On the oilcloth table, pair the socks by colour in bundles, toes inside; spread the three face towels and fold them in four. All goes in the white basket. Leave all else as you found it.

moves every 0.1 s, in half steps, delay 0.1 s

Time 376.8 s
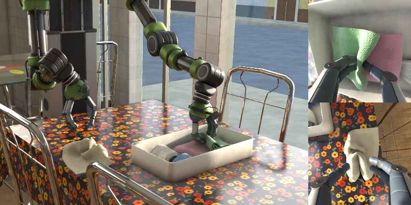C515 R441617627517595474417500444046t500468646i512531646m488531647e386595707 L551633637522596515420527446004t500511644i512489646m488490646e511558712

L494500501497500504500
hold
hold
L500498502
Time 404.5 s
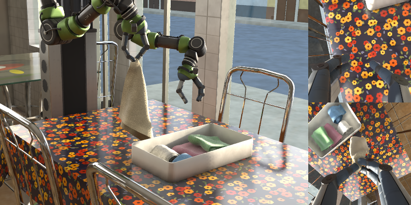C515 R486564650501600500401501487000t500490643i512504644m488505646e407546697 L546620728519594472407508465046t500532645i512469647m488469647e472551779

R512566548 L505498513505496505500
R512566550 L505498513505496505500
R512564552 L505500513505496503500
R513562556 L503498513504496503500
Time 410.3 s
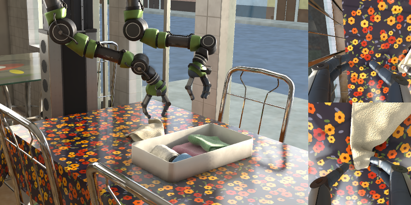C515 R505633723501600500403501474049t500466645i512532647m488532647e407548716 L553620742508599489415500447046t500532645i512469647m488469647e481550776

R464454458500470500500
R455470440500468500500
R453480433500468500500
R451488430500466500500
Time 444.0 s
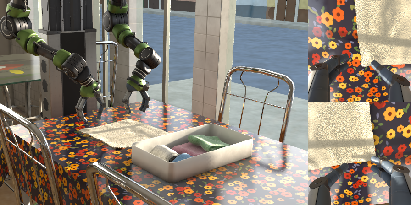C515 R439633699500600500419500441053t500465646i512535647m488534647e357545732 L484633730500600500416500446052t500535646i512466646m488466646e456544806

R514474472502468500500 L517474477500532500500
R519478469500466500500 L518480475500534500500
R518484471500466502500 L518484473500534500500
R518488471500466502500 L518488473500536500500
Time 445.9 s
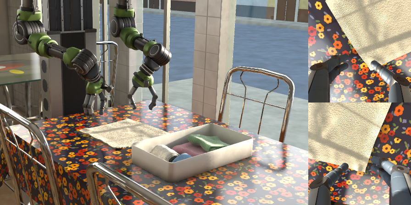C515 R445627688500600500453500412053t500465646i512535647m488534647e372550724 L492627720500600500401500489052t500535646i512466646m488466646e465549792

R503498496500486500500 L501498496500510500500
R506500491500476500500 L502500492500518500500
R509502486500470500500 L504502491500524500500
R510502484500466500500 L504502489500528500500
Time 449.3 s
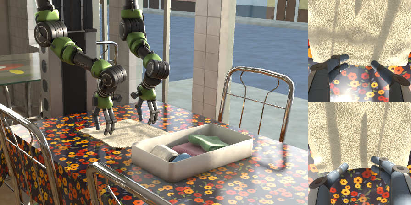C515 R454638674500600500565500424053t500465646i512534647m488534647e399549705 L496638709500600498436502576052t500535646i512466646m488466646e477550771

R500524498500502500500 L501524496504502501500
R500518500 L500518498
R498510502500502500500 L500510500
hold
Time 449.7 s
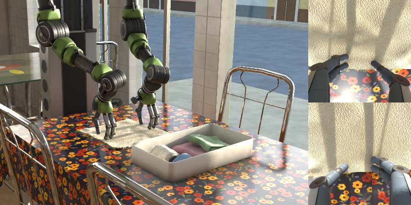C515 R454643674500600500564500423053t500465646i512534647m488534647e401548703 L496643708500600500436500577052t500535646i512466646m488466646e478550767

hold
hold
R500500500
hold
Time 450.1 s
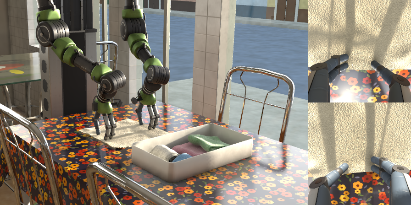C515 R454643674500600500564500423053t500465646i512534647m488534647e401548703 L496643708500600500436500577052t500535646i512466646m488466646e479550767

hold
hold
R500500502 L500500502
R498502502 L500502502
L500504502
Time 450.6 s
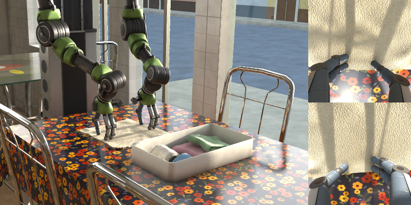C515 R454643674500600500564500423053t500465646i512534647m488534647e401548703 L496643708500600500436500577052t500535646i512466646m488466646e479550767

R498504502 L500504502
L500504502
R500502502i500499500 L498504502
hold
hold
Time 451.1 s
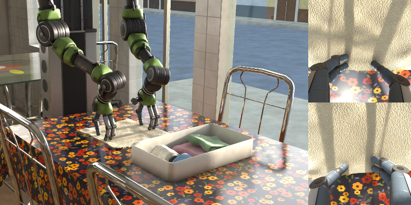C515 R454643674500600500564500423052t500465646i512534647m488534646e402548703 L496644708500600500436500577052t500535646i512466646m488466646e479550766

Rt500505500i500496500m500496500 Lt500496500i500504500m500504500
Ri500495500m500495500 Lt500495500i500505500m500505500
R498502502t500505500i500495500 Lt500495500
R498504502t500506500i500495500m500495500 Lt500495500i500505500m500505500
Rt500506500i500495500m500495500 Lt500495500i500505500m500504500
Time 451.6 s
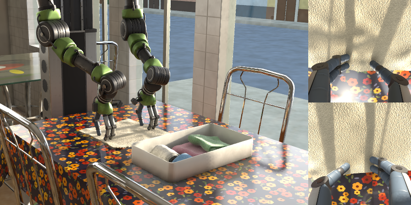C515 R454643674500600500564500423045t500469646i512531647m488531646e402548703 L496644708500600500436500577046t500532646i512469646m488469646e479550766

R498502502t500506500i500495500m500495500 Lt500495500i500505500m500504500
Rt500506500i500495500m500495500 Lt500495500i500505500m500504500
Rt500506500i500495500m500495500 L500502502t500495500i500505500m500504500
Rt500506500i500495500m500495500 Lt500495500i500505500m500504500
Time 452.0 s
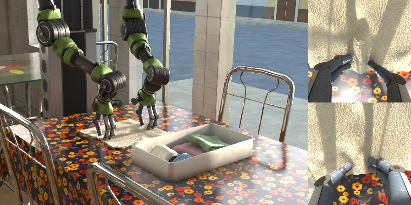C515 R454643673500600500564500423035t500475646i512527647m488527646e402548703 L496644708500600500436500577037t500527646i512474646m488473646e479550766

Rt500506500i500495500m500495500 Lt500495500i500505500m500504500
Rt500506500i500495500 L500504502t500495500i500505500m500504500
Rt500506500i500495500m500495500 Lt500495500i500505500m500504501
R497504504t500506499i500495500 Lt500495500i500505500m500504501
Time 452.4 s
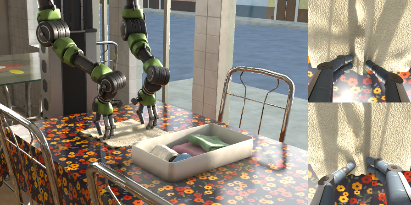C515 R454643673500600500564500423023t500482646i512521647m488523646e402548703 L496644708500600500436500577026t500522646i512479646m488478646e479550766

Rt500506499i500495500m500495500 Lt500495500i500505500m500504500
Rt500506500i500495500 L497502504t500495500i500505500m500505500
R498502502i500495500m500496500 Lt500495500i500505500m500505500
Rt500505500i500495500m500496500 Lt500495500i500505500m500505500
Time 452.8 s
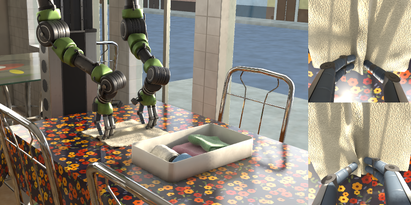C515 R454644673500600500564500423014t500487645i512518647m488519646e402548703 L496643708500600500436500577017t500517646i512483647m488481646e479550766

Rt500506499i500494499m500495500 L500504502t500495500i500505500m500505500
Rt500502499i500494499m500495500 Lt500494500i500506500m500505500
Ri500494500m500495500 Lt500494500i500506500m500505500
Rm500495500 Lt500499500i500507500m500505500
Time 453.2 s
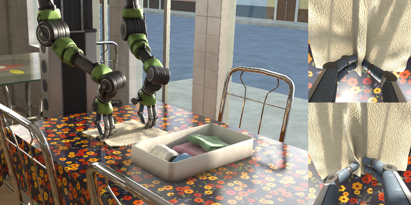C515 R454643673500600500564500423009t500489646i512514647m488517647e402548703 L496643708500600500436500577009t500512646i512487647m488486647e479550766

R497502504i500494500m500494500 L497504504i500508499m500506500
Ri500498499m500494500 L497504504i500503499m500507500
R497504504m500494499 Lm500507499
Rm500496499 L497504505t500492497i500507497m500506497
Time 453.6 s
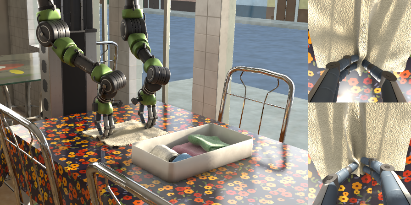C515 R454643673500600500564500423008t500487646i512511647m488513647e402548703 L496643707500600500436500577007t500513647i512490648m488488648e479550766

Rt500512495i500490497m500492497 L497504505502500500500t500482492i500516494m500513494
R497502504t500521489i500483493m500484493 Lt500474485i500523489m500520489
Rt500528483i500477489m500479490 Lt500472484i500524488m500522489
Rt500527484
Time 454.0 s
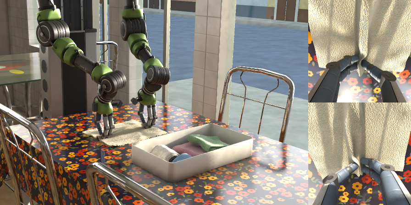C515 R454643673500600500564500423004t500489646i512510646m488510646e402548703 L496643708500600500436500577002t500510645i512491647m488490647e479550766

R498504502 Lt500474485
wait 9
R498504502
hold
hold
hold
hold
R498492502496500497500 L497494504496500497500
R498478502491500494500 L497480504491502494500
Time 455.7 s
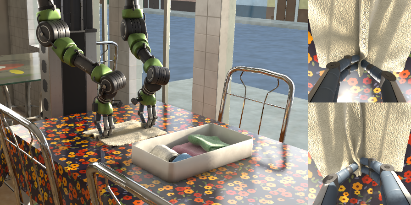C515 R454643674500600500564500423002t500490645i512509646m488509645e402548703 L496643708500600500436500577002t500510645i512492647m488491646e479550766

R498458500486502489500 L499460504484502488500
R498442500481502486500 L500444502479502485500
R500432500479502485500 L500434500477502485500
R500430498477502485500 L502430498479502485500
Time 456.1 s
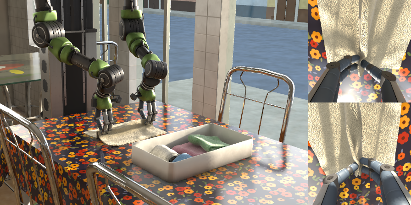C515 R454638673506600493563491423002t500490645i512509646m488509645e395550708 L497638708505600493437509577001t500510645i512492647m488491647e475551774

R503432495479502485500 L506430493479502485500
R506434493481502486500 L510434490481502486500
R510436490482502488500 L513436484481502486500
R513438486482502488500 L516438481482502486500
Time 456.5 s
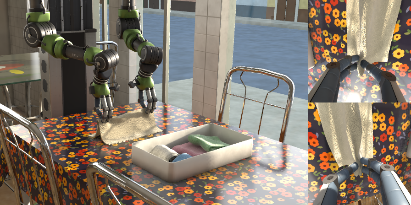C515 R455625672514597480561475424002t500490645i512510646m488509646e386551714 L498626707514597479440525576001t500509645i512492647m488490647e472550784

R516442481482504488500 L519442475484502487500
R519448477484504487500 L525446470486504489500
R525456470488504489500 L530456463488504489500
R530464465490504490500 L535464458490506490500
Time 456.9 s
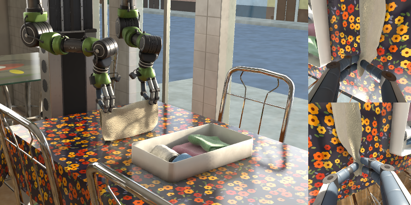C515 R458615669521593470557463426002t500490644i512510646m488510646e382551716 L501615702521593470443537574001t500509645i512491647m488490647e471550787

R530474463491506492500 L536474456492506490500
R527484467493506492500 L533482460493504492500
R520490474495504495500 L525490467495504495500
R514494481 L519496475
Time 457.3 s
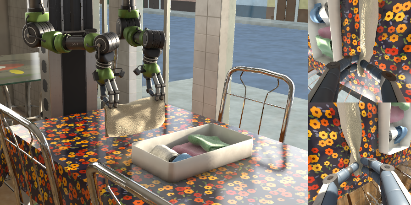C515 R463610662524590464553457427002t500490644i512510646m488510646e385551714 L508610694525590464448544573001t500509644i512491647m488490647e472551782

R508496489498502498500 L509498486498502498500
hold
L500498500
hold
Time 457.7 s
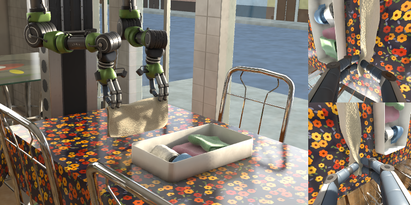C515 R466609659525589463551455427002t500491644i512510646m488510646e387551713 L510610691526589463449545573001t500509644i512491647m488490647e474551779

hold
hold
hold
hold
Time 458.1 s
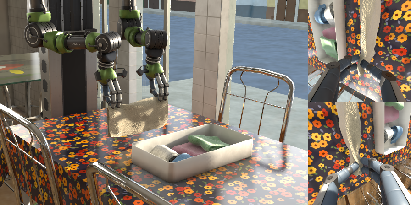C515 R466609659526589463551455427002t500491644i512510646m488510646e387551713 L510609691526589463449545573001t500509644i512491647m488490647e474551779

hold
hold
hold
hold
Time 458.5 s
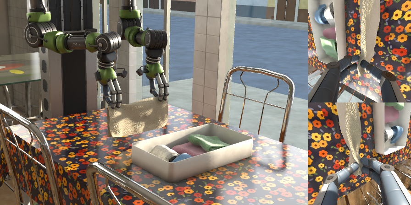C515 R466609659526589463551455427002t500491644i512510646m488510646e387551713 L510609691526589463449545573001t500509644i512491647m488490647e474551779

hold
hold
hold
hold
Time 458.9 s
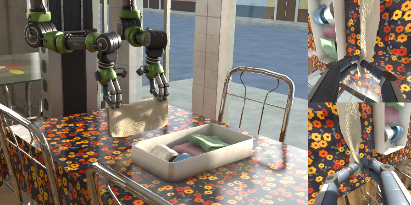C515 R466609659526589463551455427002t500491644i512510646m488510646e387551713 L510609691526589463449545573001t500509644i512491647m488490647e474551779

hold
hold
hold
hold
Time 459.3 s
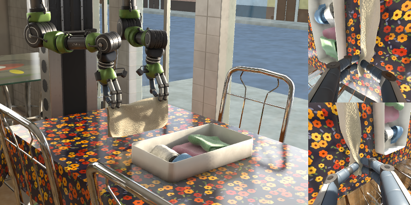C515 R466609659526589463551455427002t500491644i512510646m488510646e387551713 L510609691526589463449545573001t500509644i512491647m488490647e474551779

R497510504 L497508504
R494520507 L496520507
R489534514498500500500 L493534515
R483542521 L490540520
R478542528 L482540529
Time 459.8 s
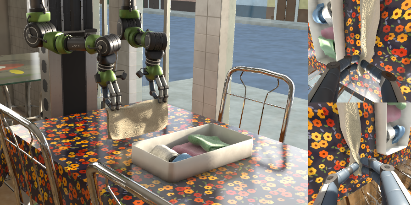C515 R465612660526589463551455427002t500491644i512510646m488510646e386551713 L510613692526589463449545573001t500509644i512491647m488490647e473551780

R474540535 L477538534
R471532539 L473532539
R471530543 L471530543
R471530541 L471530543
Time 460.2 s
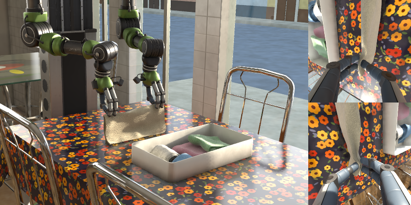C515 R461620666526589462551454427002t500491644i512510646m488510646e381551716 L507620697526589463449545573001t500509644i512491647m488490647e472550785

R471532541 L473532541
R471536539502500500500 L473536539500500502500
R474538537 L474538537502500502500
R474538537504500503500 L474538537504502503500
